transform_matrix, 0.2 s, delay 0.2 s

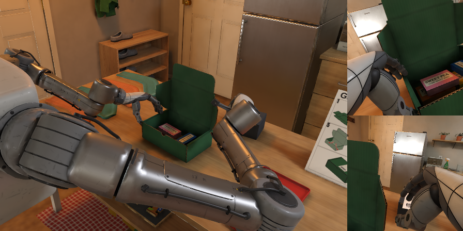R 749 -181 166, 30 56 -77, 92 5 40, 38, tips 14 23 134, 25 78 135, 6 78 135, -11 77 131. L 658 112 70, 28 -38 -88, -94 8 -33, 76, tips 11 -5 134, 25 -97 136, 6 -97 135, -12 -98 132. Base. Camera -106 -634 700, 67 55 -50, 65 -76 3
right matrix: -0.261 0.917 0.303 0.749 0.830 0.052 0.556 -0.181 0.493 0.397 -0.774 0.166; gripper: 0.038; thumb: 0.014 0.023 0.134; index: 0.025 0.078 0.135; middle: 0.006 0.078 0.135; ring: -0.011 0.077 0.131
left matrix: -0.193 -0.941 0.276 0.658 -0.920 0.077 -0.383 0.112 0.340 -0.328 -0.881 0.070; gripper: 0.076; thumb: 0.011 -0.005 0.134; index: 0.025 -0.097 0.136; middle: 0.006 -0.097 0.135; ring: -0.012 -0.098 0.132
base: 0.000 0.000 0.000

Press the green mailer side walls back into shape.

right matrix: -0.267 0.913 0.310 0.749 0.824 0.049 0.564 -0.141 0.499 0.406 -0.766 0.170; gripper: 0.026; thumb: 0.014 0.034 0.132; index: 0.025 0.071 0.134; middle: 0.006 0.073 0.134; ring: -0.011 0.074 0.131
left matrix: -0.191 -0.943 0.272 0.658 -0.921 0.076 -0.382 0.112 0.339 -0.324 -0.883 0.069; gripper: 0.074; thumb: 0.011 -0.005 0.133; index: 0.023 -0.095 0.136
